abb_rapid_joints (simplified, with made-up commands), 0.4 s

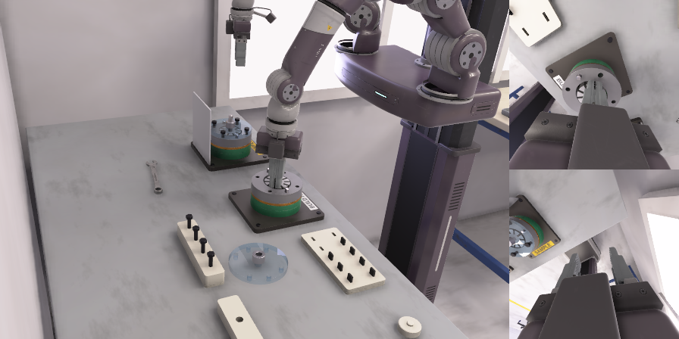R joints 33 16 19 111 0 33 -14, 348 -379 1053, 0 0 -100, -33 -94 0, 56. L joints -4 37 30 85 -1 28 58, 479 160 937, 1 1 -100, 80 -60 1, 3. Torso joints 801. Base. Camera 979 1084 1527, -38 -79 -47, -91 41 6
T_ROB_R: MoveAbsJ [33.5,16.4,19.5,111.0,-0.1,33.0,-14.0], v10, fine, tool0;
T_ROB_R: g_MoveTo 56.0;
T_ROB_L: MoveAbsJ [-4.0,37.0,29.6,84.7,-0.7,28.0,57.5], v10, fine, tool0;
T_ROB_L: g_MoveTo 2.7;
Set_torso [801.0];
Set_base [0.0,0.0,0.0];

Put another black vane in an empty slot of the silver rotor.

T_ROB_R: MoveAbsJ [33.5,16.3,19.5,111.0,0.0,33.0,-14.0], v10, fine, tool0;
T_ROB_L: MoveAbsJ [-4.1,37.4,29.6,84.4,-0.4,27.9,57.4], v10, fine, tool0;
T_ROB_L: g_MoveTo 0.0;
Set_base [-0.1,-0.1,0.0];
